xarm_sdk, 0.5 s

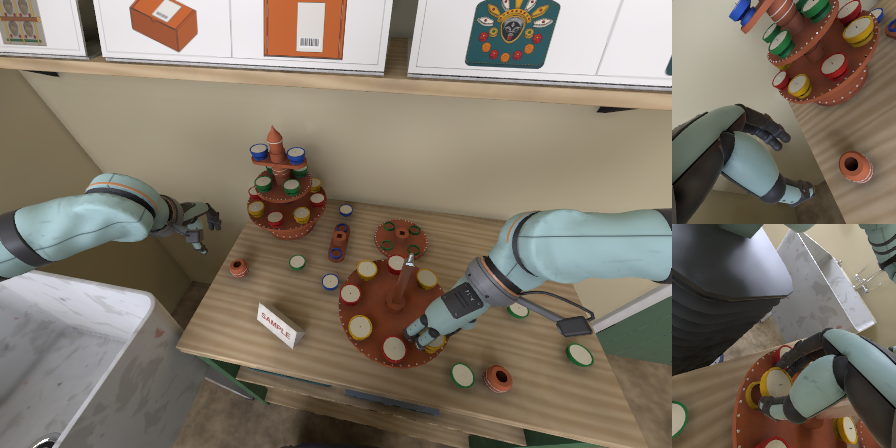R 337 -131 882, 0 0 -100, -34 94 0, 31, tips 13 18 104, 18 61 105, 3 63 105. L 512 286 884, 0 0 -100, -100 -1 0, 49, tips 13 -9 104, 18 -70 106, 3 -70 105. Base. Camera 192 5 1290, 67 5 -74, 6 -100 -1
right.set_servo_cartesian([337.4, -131.1, 881.6, -179.9, -0.1, -160.1])
right.set_gripper_position(332)
right.move_thumb(12.9, 17.8, 104.1)
right.move_index(17.5, 61.1, 105.4)
right.move_middle(3.5, 62.5, 105.1)
left.set_servo_cartesian([512.3, 286.4, 884.2, -179.8, 0.1, -89.7])
left.set_gripper_position(513)
left.move_thumb(12.6, -8.6, 104.4)
left.move_index(17.9, -69.8, 105.5)
left.move_middle(3.1, -69.8, 105.2)
base.move(0.0, 0.0, 0.0)

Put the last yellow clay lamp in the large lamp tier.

right.set_servo_cartesian([338.2, -133.5, 872.3, -180.1, 0.0, -160.1])
right.set_gripper_position(177)
right.move_thumb(14.0, 28.7, 101.8)
right.move_index(17.1, 53.7, 104.1)
right.move_middle(3.7, 58.5, 104.1)
left.set_servo_cartesian([512.4, 286.5, 884.0, -179.8, 0.1, -89.7])
left.set_gripper_position(510)
left.move_thumb(12.8, -8.2, 104.3)
left.move_index(17.8, -69.1, 105.5)
left.move_middle(3.2, -69.2, 105.1)
base.move(0.1, 0.1, 0.0)
